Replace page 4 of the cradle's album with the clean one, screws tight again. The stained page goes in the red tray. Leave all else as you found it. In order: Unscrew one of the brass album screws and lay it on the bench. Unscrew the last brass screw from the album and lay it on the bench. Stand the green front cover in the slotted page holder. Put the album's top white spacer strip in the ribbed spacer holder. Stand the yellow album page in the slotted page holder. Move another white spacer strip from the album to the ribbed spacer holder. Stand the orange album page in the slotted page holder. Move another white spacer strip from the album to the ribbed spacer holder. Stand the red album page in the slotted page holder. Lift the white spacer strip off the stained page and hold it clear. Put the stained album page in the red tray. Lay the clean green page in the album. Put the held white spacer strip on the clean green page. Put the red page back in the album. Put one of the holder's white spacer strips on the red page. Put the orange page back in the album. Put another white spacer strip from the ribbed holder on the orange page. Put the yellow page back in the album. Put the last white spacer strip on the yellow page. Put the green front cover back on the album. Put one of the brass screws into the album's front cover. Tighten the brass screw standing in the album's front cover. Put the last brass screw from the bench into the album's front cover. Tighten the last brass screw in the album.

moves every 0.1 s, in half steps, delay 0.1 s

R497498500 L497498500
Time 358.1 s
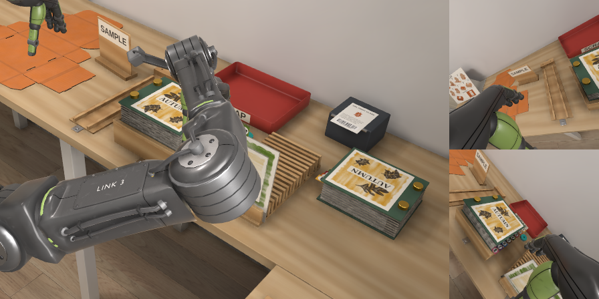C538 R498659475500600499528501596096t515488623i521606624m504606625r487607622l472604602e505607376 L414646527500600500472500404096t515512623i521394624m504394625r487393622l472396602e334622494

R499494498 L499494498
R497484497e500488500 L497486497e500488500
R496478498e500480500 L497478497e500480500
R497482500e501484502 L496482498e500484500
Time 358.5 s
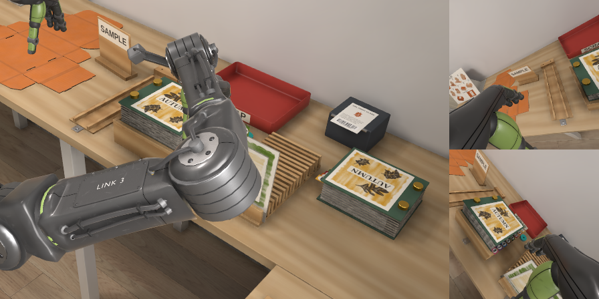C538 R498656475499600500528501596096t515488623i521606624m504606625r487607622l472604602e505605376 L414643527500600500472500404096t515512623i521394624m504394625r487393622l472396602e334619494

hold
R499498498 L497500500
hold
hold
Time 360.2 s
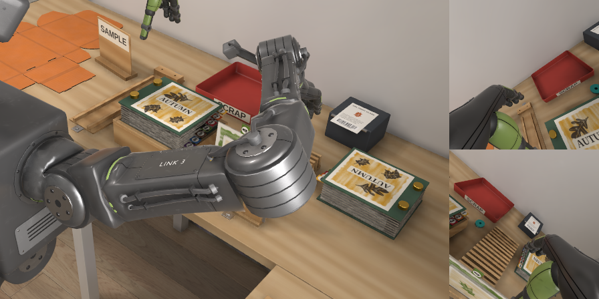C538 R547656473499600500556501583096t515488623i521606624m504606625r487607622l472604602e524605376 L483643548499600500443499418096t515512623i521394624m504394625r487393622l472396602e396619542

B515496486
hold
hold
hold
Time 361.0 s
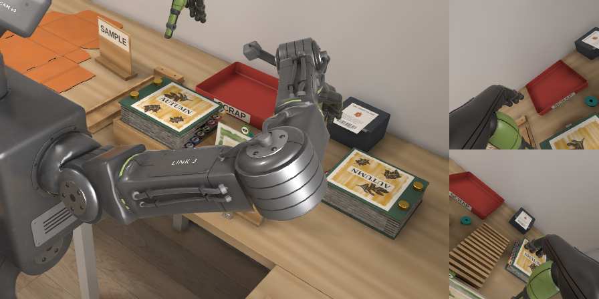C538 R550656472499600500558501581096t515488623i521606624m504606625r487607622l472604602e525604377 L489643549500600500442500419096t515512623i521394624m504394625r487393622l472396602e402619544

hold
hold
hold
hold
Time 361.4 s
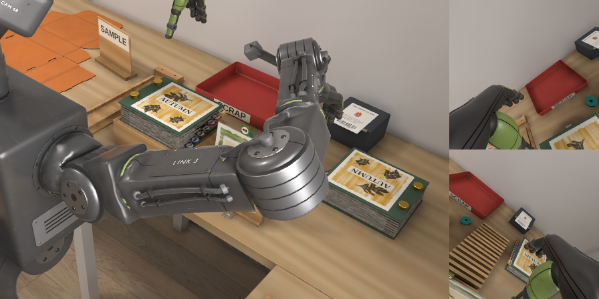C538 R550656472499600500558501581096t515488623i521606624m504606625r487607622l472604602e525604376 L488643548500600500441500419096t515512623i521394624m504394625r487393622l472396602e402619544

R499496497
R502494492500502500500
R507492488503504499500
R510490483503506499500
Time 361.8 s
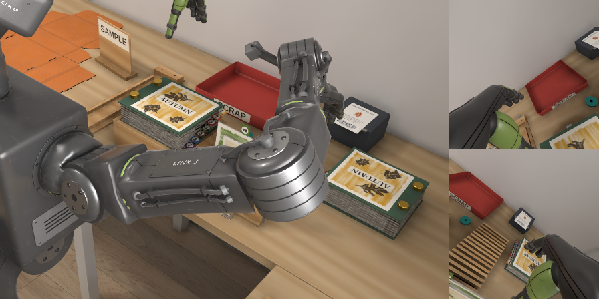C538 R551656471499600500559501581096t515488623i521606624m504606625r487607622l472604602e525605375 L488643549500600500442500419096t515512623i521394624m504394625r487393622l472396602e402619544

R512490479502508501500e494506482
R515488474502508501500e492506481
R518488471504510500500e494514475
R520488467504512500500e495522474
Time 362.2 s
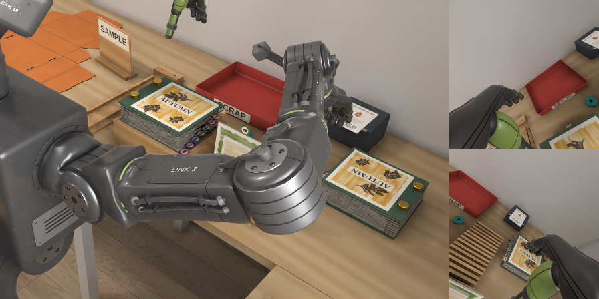C538 R555654466499600503564499576096t515488623i521606624m504606625r487607622l472604602e524608371 L488643549500600500441500419096t515512623i521394624m504394625r487393622l472396602e402619544

R519488465505512503500e495524474
R520490463505510503500e494528471
R519492465507510504500
R516496465506512506500
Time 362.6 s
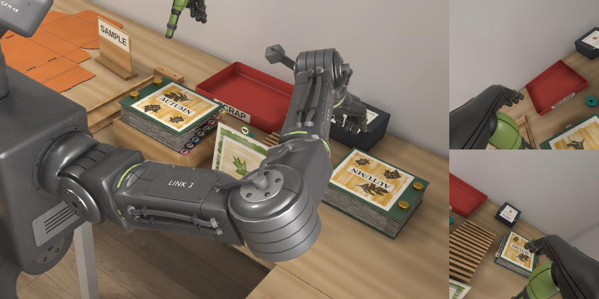C538 R560652458496600508570497571096t515488623i521606624m504606625r487607622l472604602e523614364 L488643548500600500441500419096t515512623i521394624m504394625r487393622l472396602e402619544

R514498469506510506500
R513500471506508506500e501540482
R510502476507508509500e505548484
R506502483507506509500e506548487
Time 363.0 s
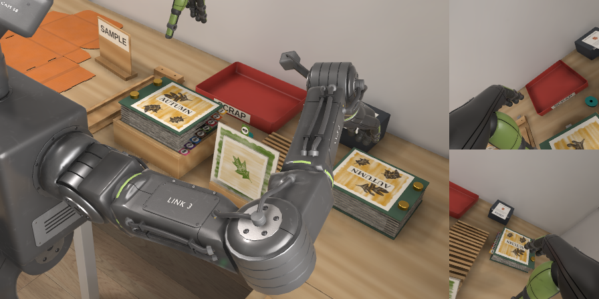C538 R563652453493599512575497566096t515488623i521606624m504606625r487607622l472604602e523623360 L488643549500600500442500419096t515512623i521394624m504394625r487393622l472396602e402619544

R502504489507504509500e509546496
R499504495505500508500e512546503
R496504502505498508500e515544509
R494502510503498507500e518542513
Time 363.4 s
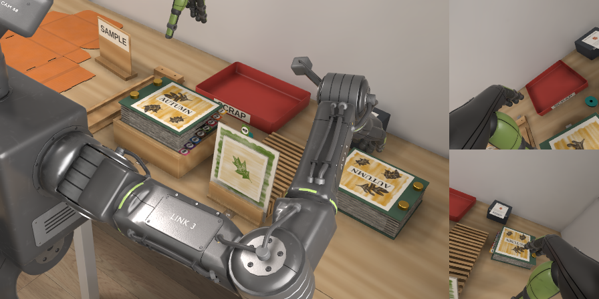C538 R563654452486597517576499565096t515488623i521606624m504606625r487607622l472604602e525633360 L488643549500600500441500419096t515512623i521394624m504394625r487393622l472396602e402619544

R491500515503496507500e521536520
R488496521501492505500
R487492525501490503500
R485488528499490502500e523522535
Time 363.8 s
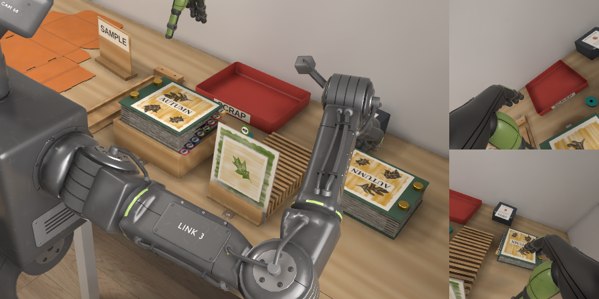C538 R561653456481597518572501569096t515488623i521606624m504606625r487607622l472604602e530640366 L488643549500600500442500419096t515512623i521394624m504394625r487393622l472396602e402619544

R483484532497490501500e522510537 Le503496499
R480478533498490499500e521500536 Le503498499
R479472534498490496500e521496538 Le504502498
R480470530495490492500e517492541
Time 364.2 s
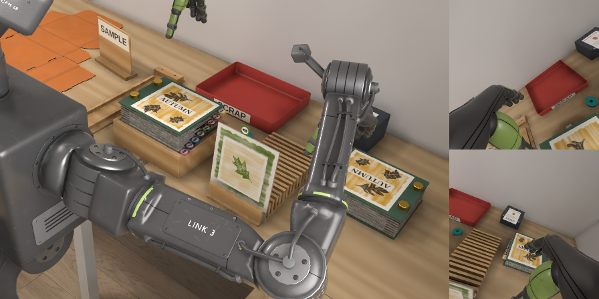C538 R558650462480597515568502573096t515488623i521606624m504606625r487607622l472604602e535641374 L489643549500600500442500419096t515512623i521394624m504394625r487393622l472396602e402619544

R480468525495490492500e515488537
R480468525495492492500e512480535
R481468524493492491500e511476532
R482466517493494489500e509476528
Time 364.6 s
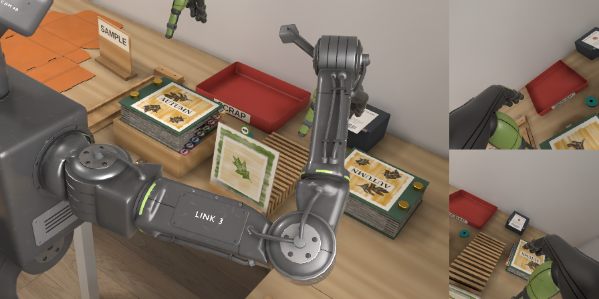C538 R555644468485598510563502578096t515488623i521606624m504606625r487607622l472604602e538637381 L489643549500600500442500419096t515512623i521394624m504394625r487393622l472396602e402619544

R484466516495494490500e506474525
R486466512495496490500e506478525
R485468510493496491500e504476521
R486472508493498491500e501474517
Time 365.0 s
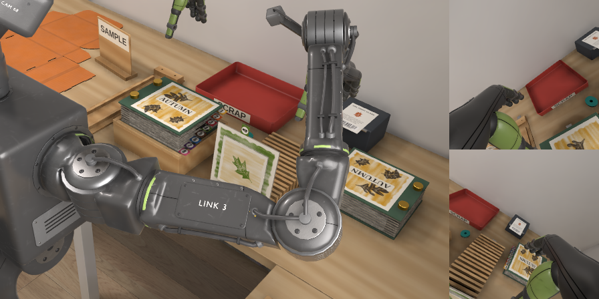C538 R553638471492600505560501580096t515488623i521606624m504606625r487607622l472604602e539632387 L488643548500600500442500419096t515512623i521394624m504394625r487393622l472396602e402619544

R488474504495498492500e500478512
R491476504497498493500e500482512
R492482502497498493500e499484509
R493486500497500493500e499486506
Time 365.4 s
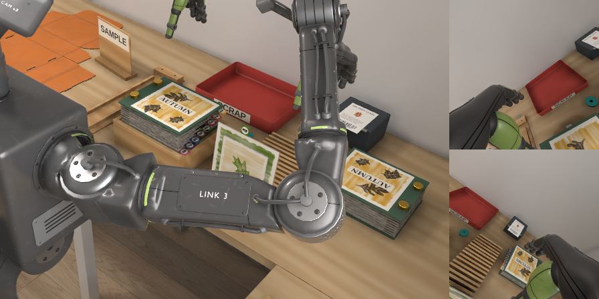C538 R551633472498600501559500581096t515488623i521606624m504606625r487607622l472604602e539628389 L488643549500600500442500419096t515512623i521394624m504394625r487393622l472396602e402619544

R495488501
hold
hold
hold
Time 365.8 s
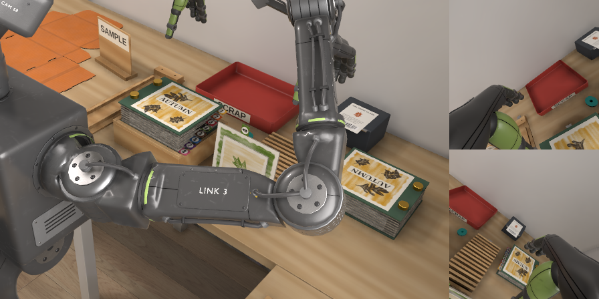C538 R551631472500600500559500581096t515488623i521606624m504606625r487607622l472604602e539626389 L489643549500600500442500419096t515512623i521394624m504394625r487393622l472396602e402619544

hold
hold
R494496499
R494494499
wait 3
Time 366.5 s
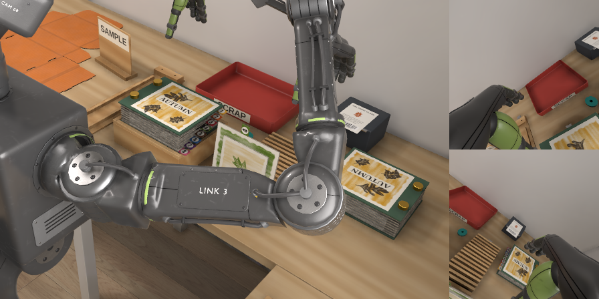C538 R550631472500600500559500581096t515488623i521606624m504606625r487607622l472604602e539626389 L488643549500600500442500419096t515512623i521394624m504394625r487393622l472396602e402619544

E505502
E525510
E552521
E571529
E569528
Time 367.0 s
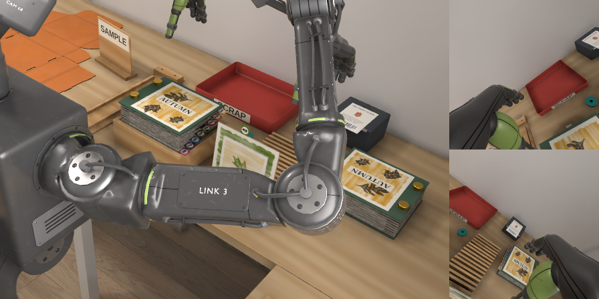C538 R550631472500600500559500581096t515488623i521606624m504606625r487607622l472604602e539626389 L488643549500600500442500419096t515512623i521394624m504394625r487393622l472396602e402619544

E547519
hold
hold
hold
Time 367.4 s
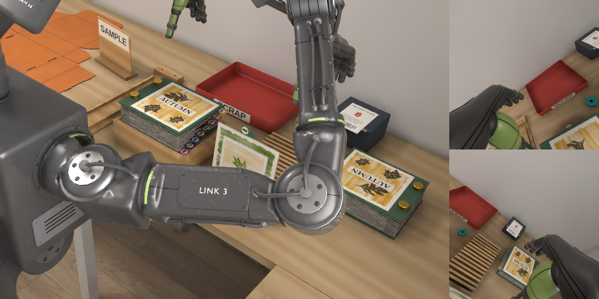C538 R550631472500600500559500581096t515488623i521606624m504606625r487607622l472604602e539626389 L488643549500600500442500419096t515512623i521394624m504394625r487393622l472396602e402619544

hold
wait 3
L497500497497500500500
L499504490492500496500
L500508482483500496500e494500502
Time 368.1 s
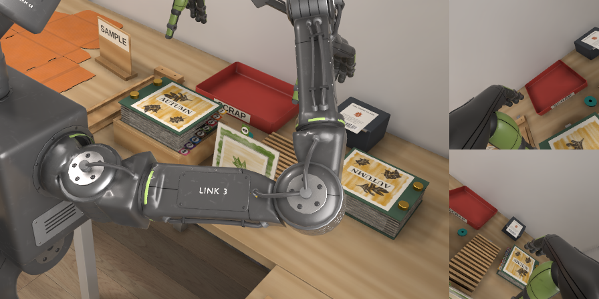C538 R550631472500600500559500581096t515488623i521606624m504606625r487607622l472604602e539626389 L489644547501600496441497419096t515512623i521394624m504394625r487393622l472396602e402619545

L498510473476500494500e491496502
L499512464468498493500e487496503
L500514453458496491500e485498504
L499506446451492489500e484498506
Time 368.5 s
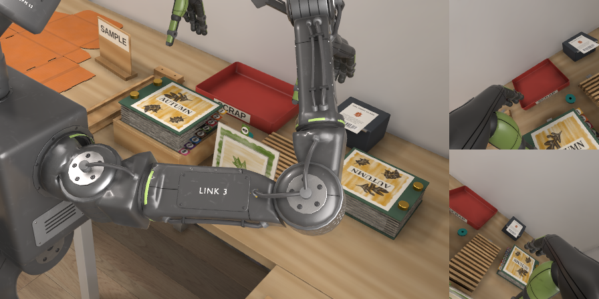C538 R550631472500600500559500581096t515488623i521606624m504606625r487607622l472604602e539626389 L490647537507595470443479421096t515512623i521394624m504394625r487393622l472396602e399619545

L498502439444490489500e481500505
L499494436437486490500e478498505
L499482433431482490500e477498506
L499470436428480492500e477500506
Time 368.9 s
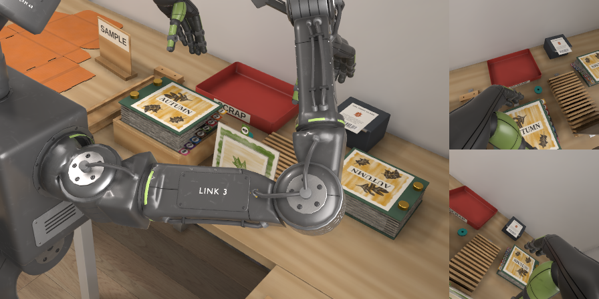C538 R550631472500600500559500581096t515488623i521606624m504606625r487607622l472604602e539626389 L491644522519570431449448432096t515512623i521394624m504394625r487393622l472396602e395618547

L497460440422476495500e474500506
L497450450419474497500e474502506
L499440462421472499500e474502506
L502434475422470503500e475500505
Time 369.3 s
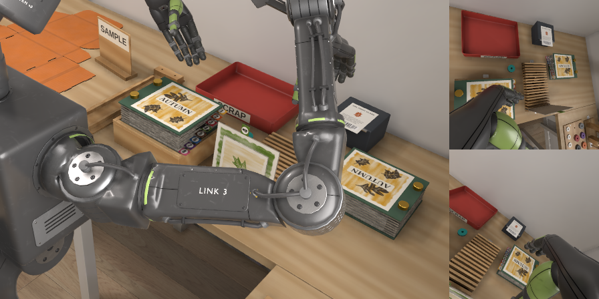C538 R550631472500600500559500581096t515488623i521606624m504606625r487607622l472604602e539626389 L492631511537522410459417463096t515512623i521394624m504394625r487393622l472396602e389618548

L501432486424472506500e477500504
L500436497429474505500e475504505
L501440507434476506500e480502504
L502446514441478508500e481500503
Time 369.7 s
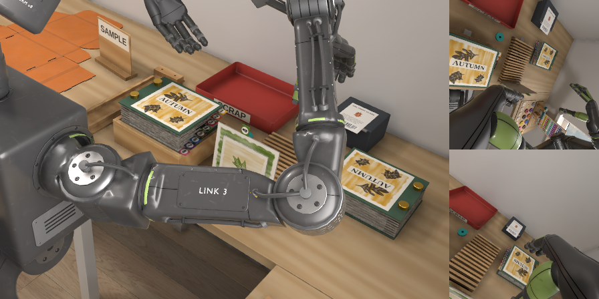C538 R550631472500600500559500581096t515488623i521606624m504606625r487607622l472604602e539626389 L493618511552483417466406498096t515512623i521394624m504394625r487393622l472396602e384618549

L500454518448482507500e484504503
L500464518457486508500e488502502
L500474516468490506500e493502501
L499480511478492502500e493500501
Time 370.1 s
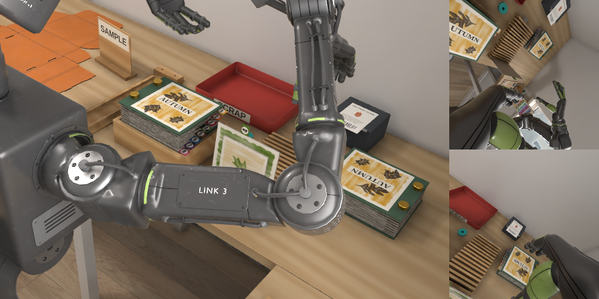C538 R550631472500600500559500581096t515488623i521606624m504606625r487607622l472604602e539626389 L495609516563461432470408525096t515512623i521394624m504394625r487393622l472396602e381618549

L497490505488496502500
hold
hold
L497498500
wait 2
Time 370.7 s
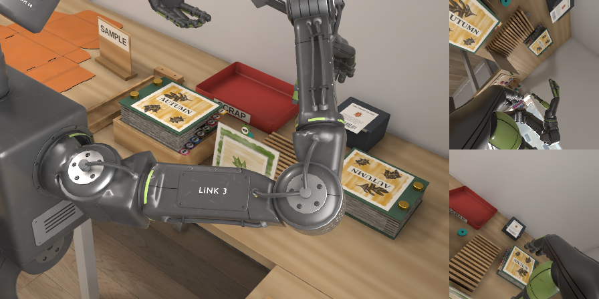C538 R550631472500600500559500581096t515488623i521606624m504606625r487607622l472604602e539626389 L495608517564459436470409529096t515512623i521394624m504394625r487393622l472396602e380618549

L494496500
hold
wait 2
L497498500499500498500
L497494500494498500500
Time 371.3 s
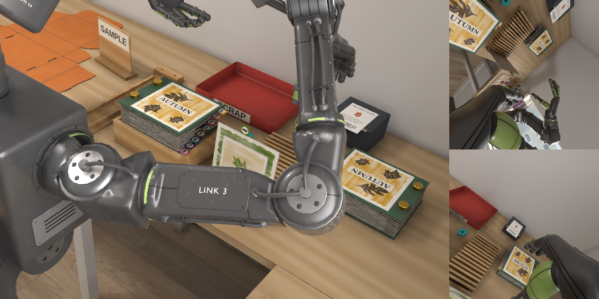C538 R550631472500600500559500581096t515488623i521606624m504606625r487607622l472604602e539626389 L494608517564458436470409529096t515512623i521394624m504394625r487393622l472396602e380618549

L501488502488494502500
L504482505480490504500
L509474508468484506500
L512470514457480508500
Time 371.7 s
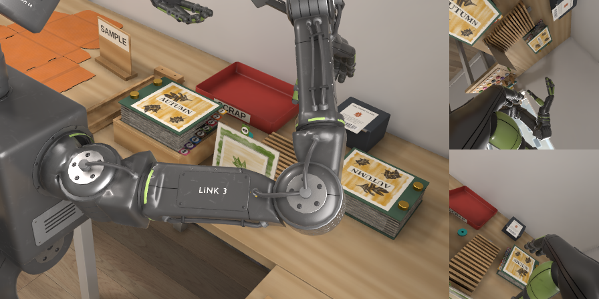C538 R550631472500600500559500581096t515488623i521606624m504606625r487607622l472604602e539626389 L497603519571450451470415543096t515512623i521394624m504394625r487393622l472396602e379619549

L512468521447478511500
L513472528436476514500
L512476537426474518500
L510484543417472520500
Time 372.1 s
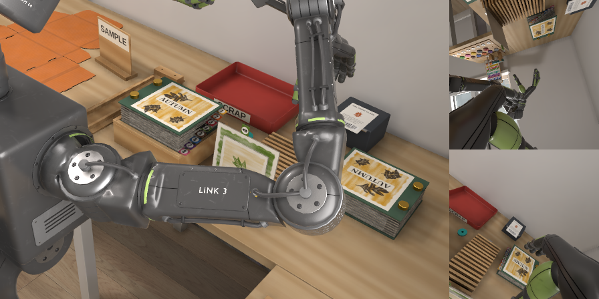C538 R550631472500600500559500581096t515488623i521606624m504606625r487607622l472604602e539626389 L500598526582444486468436570096t515512623i521394624m504394625r487393622l472396602e378621550

L507496549410472523500
L504512551404472526500
L498528554397470529500
L491548549394468532500
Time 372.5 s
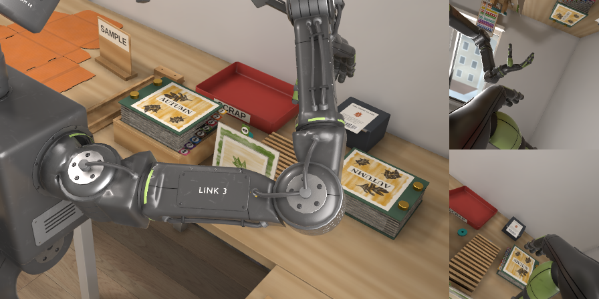C538 R550631472500600500559500581096t515488623i521606624m504606625r487607622l472604602e539626389 L502602539588471538457488590096t515512623i521394624m504394625r487393622l472396602e375622550

L483566543394468532500
L476582533395466533500
L467594523396464535500e486508502
L455600509399462535500e487506500
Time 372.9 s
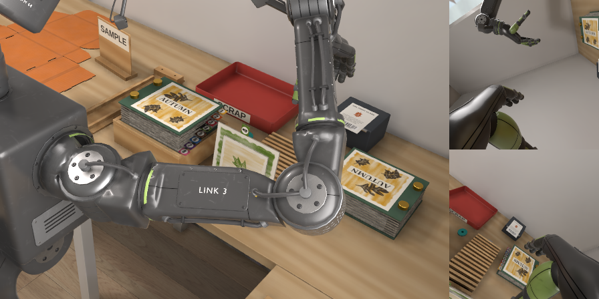C538 R550631472500600500559500581096t515488623i521606624m504606625r487607622l472604602e539626389 L497621547574533559433538563096t515512623i521394624m504394625r487393622l472396602e372624551

L445602497407458536500e487506500
L439600486416458537500e487504500
L434594477423458536500e490506501
L430584473431458537500
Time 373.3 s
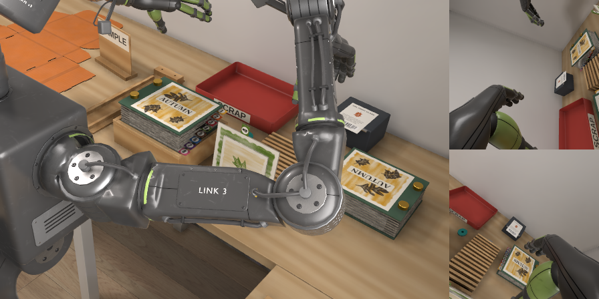C538 R550631472500600500559500581096t515488623i521606624m504606625r487607622l472604602e539626389 L484645544543582539410542510096t515512623i521394624m504394625r487393622l472396602e369626551

L427576470441460536500
L432564468452464533500
L436552470462468529500
L443538475469472526500
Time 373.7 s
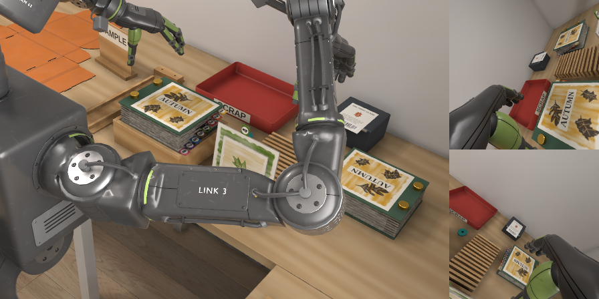C538 R550631472500600500559500581096t515488623i521606624m504606625r487607622l472604602e539626389 L467662535511599510406513470096t515512623i521394624m504394625r487393622l472396602e367626551

L452528480478478521500e496506501
L465520483484484516500e501508502
L478512490491490511500
L489504496
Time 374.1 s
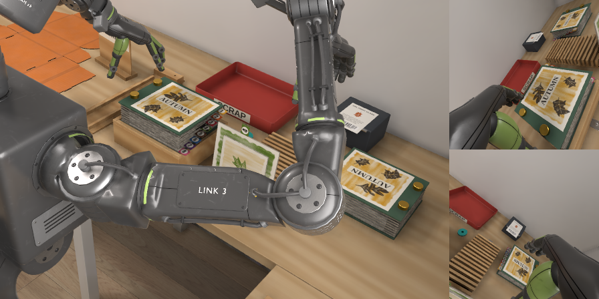C538 R550631472500600500559500581096t515488623i521606624m504606625r487607622l472604602e539626389 L460666532501600500409501459096t515512623i521394624m504394625r487393622l472396602e366627551

hold
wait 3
Li501500500r500513502l500503502
Li502500500m501500500r500540494l502524507
Lm502500500r502561468l506556494
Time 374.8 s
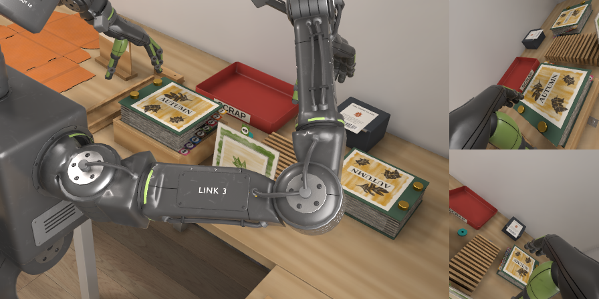C538 R550631472500600500559500581096t515488623i521606624m504606625r487607622l472604602e539626389 L460666532500600500409500459096t515512623i522395624m504394625r487409623l472402606e366627551

Li502500500m502500500r503552450l507561465
Lr502525454l504539454
Lr501505474l502510464
Ll500500488
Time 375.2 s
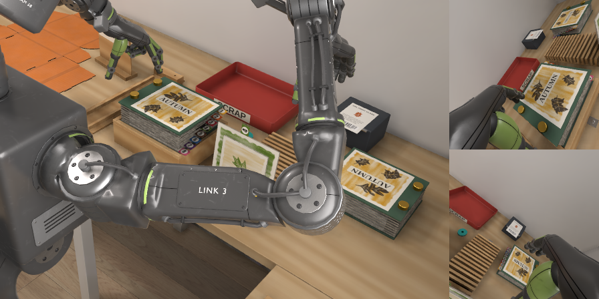C538 R550631472500600500559500581096t515488623i521606624m504606625r487607622l472604602e539626389 L460666532500600500409500459096t515512623i524395624m506394625r490460568l478462563e366627551

Lt500498501i500503501m500502500r500500496l501499495
L497498497500506500500t500488501i500515501m500512500
L496498498500516500500r500500499
L497498500500530500500t500487501i500511500m500512500
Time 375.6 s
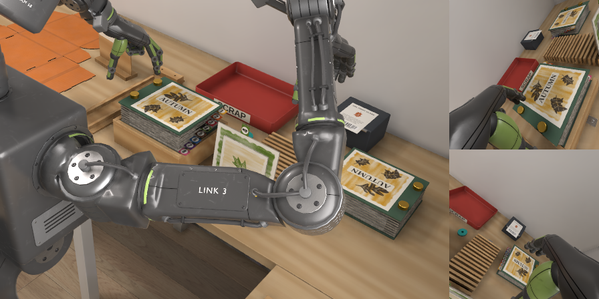C538 R551631472500600500559500581096t515488623i521606624m504606625r487607622l472604602e539626389 L460666532500600500407500464083t515503624i524408626m506403625r490460566l479461560e366628551

L497500500499544498500t500488500i500510500m500512500l500500499
L497502500499554498500t500487500i500511500m500512500
L497502500500560500500t500489500i500511500m500512500
L499500498502564499500t500489500i500511500m500512500
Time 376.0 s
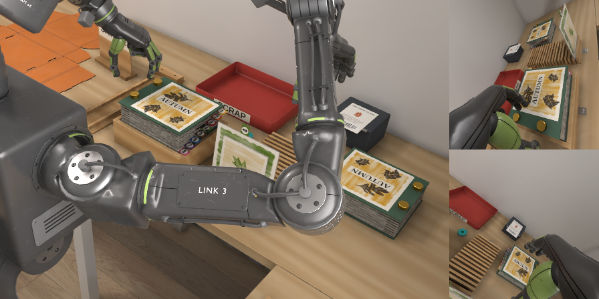C538 R550631472500600500559500581096t515488623i521606624m504606625r487607622l472604602e539626389 L460666532500600500400500507053t515487625i524421626m506419625r490460566l479461560e363633552

L499502498502566499500t500490500i500505500m500511500
L497502500500568500500t500492500i500506500m500505500
L497502500500568500500t500498500m500504500e532514504
L497502500502566499500i500502500m500501500
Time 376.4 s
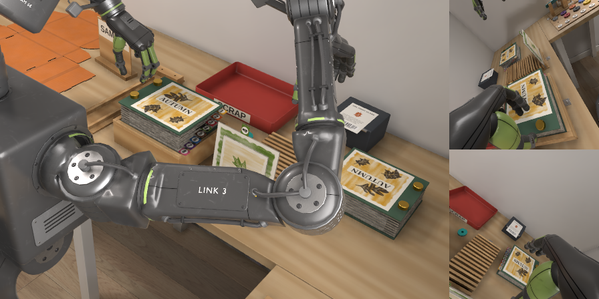C538 R550631472500600500559500581096t515488623i521606624m504606625r487607622l472604602e539626389 L460667532500600500416500554037t515479625i524428626m506427625r490460566l479461560e368637552

L499502498502566499500t500492498i499505499m500506499r500500499l500500499
L499502498500568500500t500498500i500502500m500501500r500499500l501500500
L498502501500566500500i500500499r500499500
L497500500502562499500i500498500r500500501
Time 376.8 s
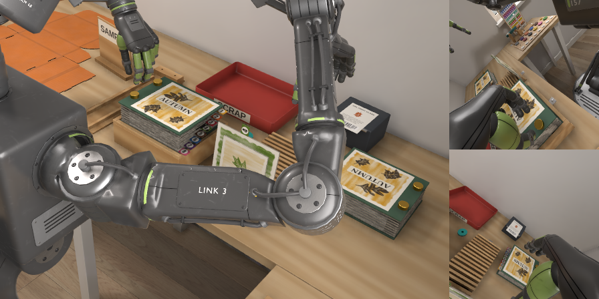C538 R550631472500600500559500581096t515488623i521606624m504606625r487607622l472604602e539626389 L460668532500600499446500584032t515477624i524430625m506430625r490459566l479461559e378640553

L499500498502556499500e549496496
R496498498 L499500498501546502500
L497500500501530502500
L497500500500516500500
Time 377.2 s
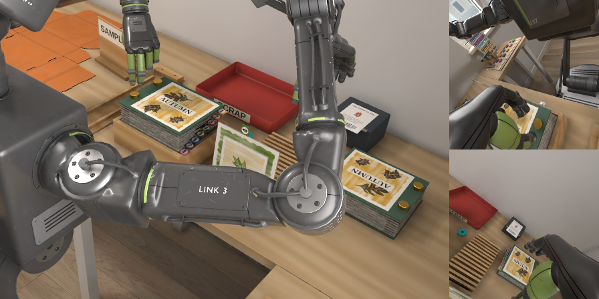C538 R551631472500600500559500581096t515488623i521606624m504606625r487607622l472604602e539626389 L460668532500600500478500598034t515478625i523429625m506429625r490460566l479461560e387640552

hold
hold
hold
L494504500
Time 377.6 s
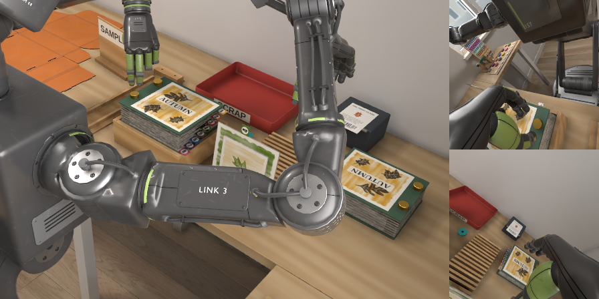C538 R550631472500600500559500581096t515488623i521606624m504606625r487607622l472604602e539626389 L460668532500600500479500598034t515478625i523429625m506429625r490460566l479461560e388640552

L492510499502500499500
L489516499
L490516501
L493514501
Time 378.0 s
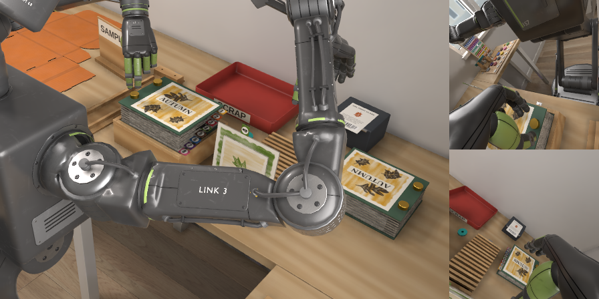C538 R550631472500600500559500581096t515488623i521606624m504606625r487607622l472604602e539626389 L459672532500600500479500598034t515478625i523429625m506429625r490460566l479461560e386642552

L496512501
L497506500
hold
hold
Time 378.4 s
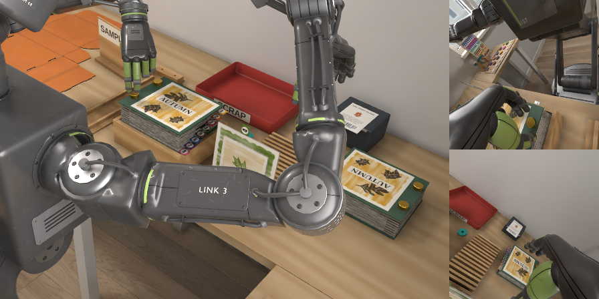C538 R550631472500600500559500581096t515488623i521606624m504606625r487607622l472604602e539626389 L458673532500600500479500598034t515478625i523429625m506429625r490460566l479461560e385643552

L497500500
L497504500
L497508500
L497510500
L497510500
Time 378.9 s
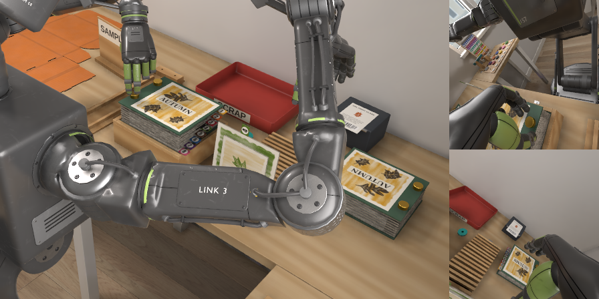C538 R550631472500600500559500581096t515488623i521606624m504606625r487607622l472604602e539626389 L458675532500600500479500598034t515478625i523429625m506429625r490460566l479461560e385644552

L496510498
L496510498
L499510498
L499510498
